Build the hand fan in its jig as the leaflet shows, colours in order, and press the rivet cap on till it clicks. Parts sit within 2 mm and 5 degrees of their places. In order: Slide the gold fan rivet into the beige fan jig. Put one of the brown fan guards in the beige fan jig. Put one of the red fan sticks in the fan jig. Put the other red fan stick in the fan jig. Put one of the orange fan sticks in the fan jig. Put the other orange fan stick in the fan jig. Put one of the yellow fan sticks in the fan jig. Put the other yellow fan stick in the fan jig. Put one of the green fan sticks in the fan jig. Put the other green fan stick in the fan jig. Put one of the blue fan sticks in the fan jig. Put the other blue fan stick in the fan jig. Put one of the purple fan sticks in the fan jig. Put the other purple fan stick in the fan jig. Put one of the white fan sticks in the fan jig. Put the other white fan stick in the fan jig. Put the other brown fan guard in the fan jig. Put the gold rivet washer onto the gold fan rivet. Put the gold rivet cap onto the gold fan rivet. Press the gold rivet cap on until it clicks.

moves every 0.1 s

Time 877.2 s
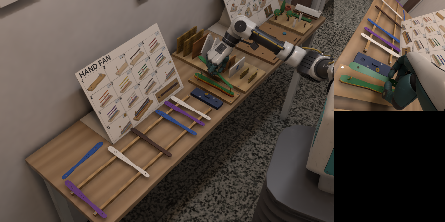C546 R552751545494600505423499436002t518533607i519556608m507543570r490541562l478540556e632714510

R499507500502482502500
hold
hold
hold
hold
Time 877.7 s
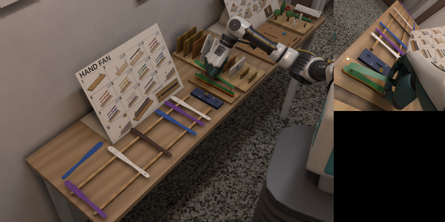C546 R551753545491599505434498425002t517534607i518557608m507543570r490541562l478540556e627715510

R501498500498503495500
R501498500497505491500
R500498499496506489500
R500499499496506489500
R501498499498504493500
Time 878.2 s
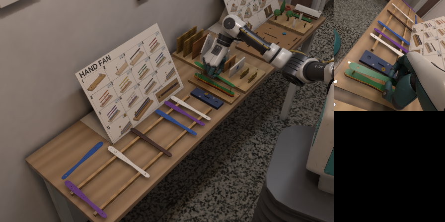C546 R552753545506600500429504430002t517534607i518557608m507543570r490541562l478540556e619715509

R501498499500502497500
hold
hold
R501503500
R502509500
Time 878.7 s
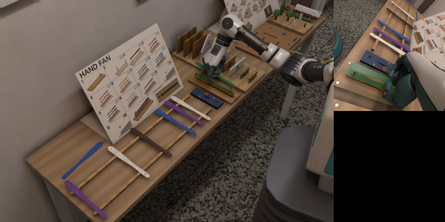C546 R552754545508600499428506431002t517534607i518557608m507543570r490541562l478540556e618715508

R502511500
R502508500
R502506499
R502504498
R501502498
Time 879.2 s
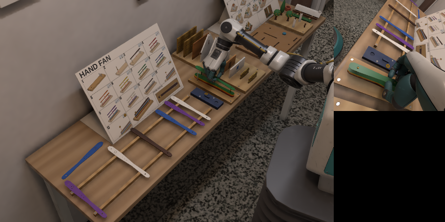C546 R553759546508600499428506431002t517534607i518557608m507543570r490541562l478540556e618716507

R500501499
R499500499
R499499500
R500501499499500499500
R501502499498500498500
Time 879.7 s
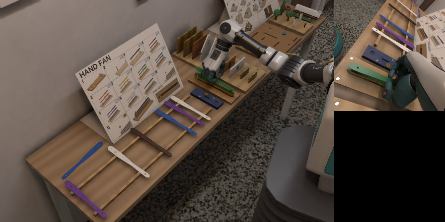C546 R553760546509600499428506431002t517534607i518557608m507543570r490541562l478540556e616716507

R500501498
hold
hold
hold
hold
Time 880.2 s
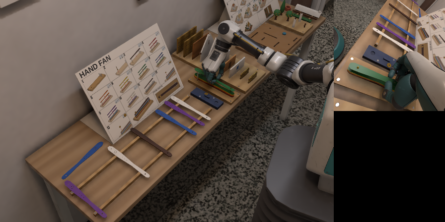C546 R553761546510599498428506431002t517534607i518557608m507543570r490541562l478540556e615716507

R501498499
hold
R502498499
hold
hold
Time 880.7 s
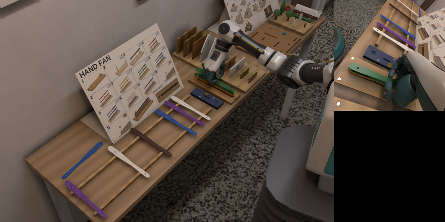C546 R553761546510599498428506431002t517534607i518557608m507543570r490541562l478540556e615716507

hold
R500504499498500498500
R500510499497500497500
R500511498497500497500
R500506499498500497500
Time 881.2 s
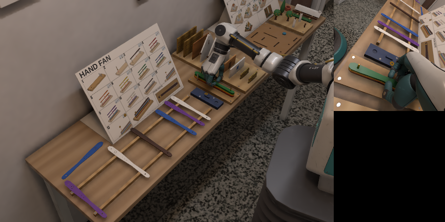C546 R553765546514599494428506431002t517534607i518557608m507543570r490541562l478540556e611716506

R501502499
hold
hold
hold
Rt500501499i500499500
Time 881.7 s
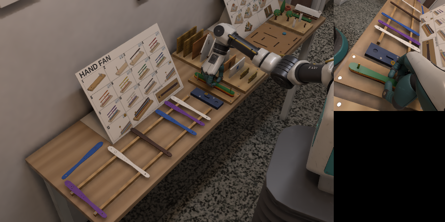C546 R553766546515599493428506431002t517534607i518557608m507543570r490541562l478540556e610715506

R501497499t499500500i500499500
R500496498t500498500i500502500
R500496498t500495501i499504499
R500494497t500494501i499508500m500500501r500500501l500500501
R499492495t500498500i499506500m500500502r500500502l500500502
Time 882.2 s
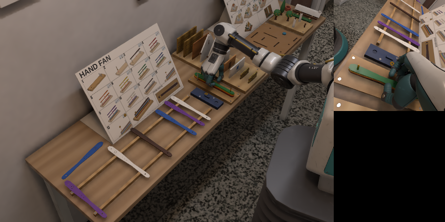C546 R553764546515599493428506431010t517528607i518562608m507543570r490541562l478540556e610715506

R495492492
R491493487500500501500m499500503r500500502
R485495480500499502500r500500502l501500502
R480497473501498502500
R474499465502498502500r500499501
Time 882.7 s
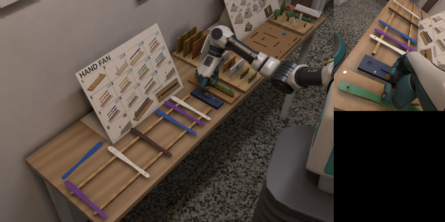C546 R545763536513599494429505430009t517530607i517565608m506543574r490541565l479539559e609719503

R469500460502498503500r500499501
R467501458501498503500
R467502457501498503500
R468503458501498503500
R467503458501497503500
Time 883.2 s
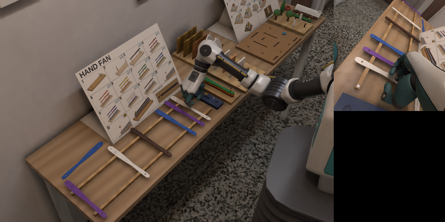C546 R528765515508600497431503427009t517530607i517565608m506543574r490540566l479539559e601727490

R467503457502497503500
R468503459502498503500
R472505463501498503500
R477505470501498503500
R484504479502498503500
